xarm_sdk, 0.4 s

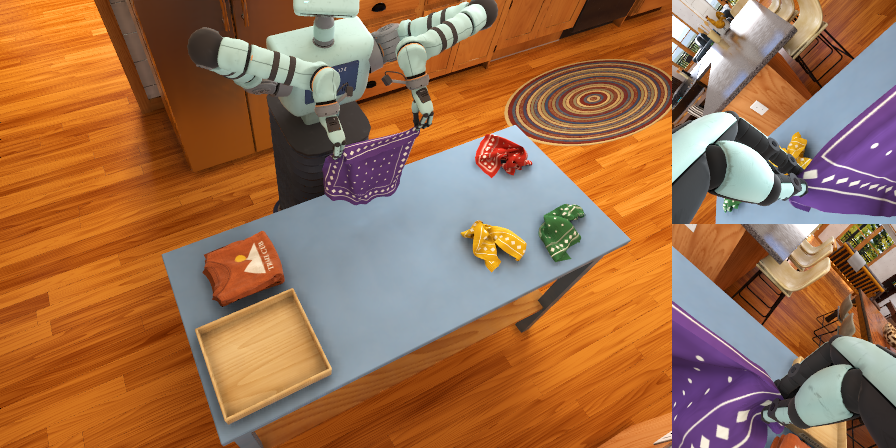R 413 -131 1187, 0 0 -100, 99 -12 0, 0, tips 12 32 106, 19 43 106, 3 43 106. L 411 134 1190, 0 0 -100, -99 -16 0, 0, tips 14 -33 105, 18 -43 106, 3 -39 104. Base. Camera 1184 -519 2098, -50 26 -82, 42 91 3
right.set_servo_cartesian([413.4, -130.8, 1187.3, -179.9, -0.2, 83.0])
right.set_gripper_position(0)
right.move_thumb(11.7, 32.4, 105.8)
right.move_index(18.9, 42.8, 105.7)
right.move_middle(3.0, 42.6, 105.8)
left.set_servo_cartesian([410.7, 134.1, 1189.5, 179.8, -0.1, -81.0])
left.set_gripper_position(0)
left.move_thumb(13.7, -33.3, 105.4)
left.move_index(18.5, -43.4, 105.8)
left.move_middle(2.7, -39.2, 104.4)
base.move(0.0, 0.0, 0.0)

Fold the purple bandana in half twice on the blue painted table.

right.set_servo_cartesian([392.6, -131.0, 1168.6, -178.2, 0.0, 83.0])
right.move_thumb(15.7, 60.2, 93.9)
right.move_index(15.6, 25.9, 98.1)
right.move_middle(4.0, 34.4, 101.5)
left.set_servo_cartesian([389.3, 134.3, 1169.4, 178.8, 0.1, -81.0])
left.move_thumb(15.4, -59.1, 93.7)
left.move_index(15.9, -26.6, 97.6)
left.move_middle(3.9, -33.1, 100.5)
base.move(0.0, -0.1, 0.0)
